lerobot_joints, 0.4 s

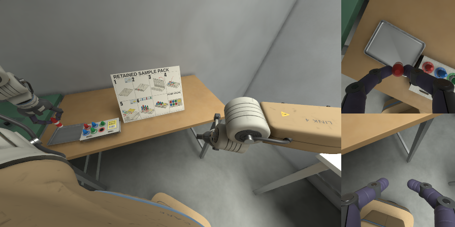R joints 96 -5 -100 99 -78 -29 -93, 422 10 126, 51 14 -85, 28 -96 1, 28, tips 0 -23 146, 0 22 146. L joints -6 138 -64 112 -10 6 -94, 168 700 162, 11 32 -94, 95 -33 0, 13, tips 0 15 145, 0 -15 146. Torso joints 499. Base. Camera 93 39 571, 63 31 -71, 44 -90 0
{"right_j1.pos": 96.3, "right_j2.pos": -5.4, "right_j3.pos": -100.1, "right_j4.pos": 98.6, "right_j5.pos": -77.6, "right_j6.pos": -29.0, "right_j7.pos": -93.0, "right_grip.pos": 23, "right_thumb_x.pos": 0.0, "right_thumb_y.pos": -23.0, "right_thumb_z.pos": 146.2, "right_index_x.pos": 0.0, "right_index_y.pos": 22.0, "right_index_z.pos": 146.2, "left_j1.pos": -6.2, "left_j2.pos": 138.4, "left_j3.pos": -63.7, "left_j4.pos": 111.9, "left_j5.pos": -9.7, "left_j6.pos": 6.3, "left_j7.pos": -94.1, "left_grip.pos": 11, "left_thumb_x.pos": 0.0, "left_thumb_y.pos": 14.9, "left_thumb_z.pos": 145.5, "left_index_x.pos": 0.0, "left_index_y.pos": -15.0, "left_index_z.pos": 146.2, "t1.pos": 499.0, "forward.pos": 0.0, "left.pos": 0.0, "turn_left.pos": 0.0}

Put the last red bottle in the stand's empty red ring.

{"right_j1.pos": 96.5, "right_j2.pos": -5.5, "right_j3.pos": -100.0, "right_j4.pos": 98.6, "right_j5.pos": -77.8, "right_j6.pos": -28.9, "right_j7.pos": -92.8, "right_grip.pos": 23, "right_thumb_x.pos": 0.0, "right_thumb_y.pos": -23.2, "right_thumb_z.pos": 146.1, "right_index_x.pos": 0.0, "right_index_y.pos": 22.3, "right_index_z.pos": 146.3, "left_j1.pos": -8.7, "left_j2.pos": 135.4, "left_j3.pos": -35.3, "left_j4.pos": 120.3, "left_j5.pos": -36.0, "left_j6.pos": 0.7, "left_j7.pos": -71.5, "left_grip.pos": 0, "left_thumb_x.pos": 0.0, "left_thumb_y.pos": 10.4, "left_thumb_z.pos": 144.0, "left_index_x.pos": 0.0, "left_index_y.pos": -7.6, "left_index_z.pos": 143.7, "t1.pos": 498.2, "forward.pos": -0.2, "left.pos": -0.1, "turn_left.pos": 0.0}
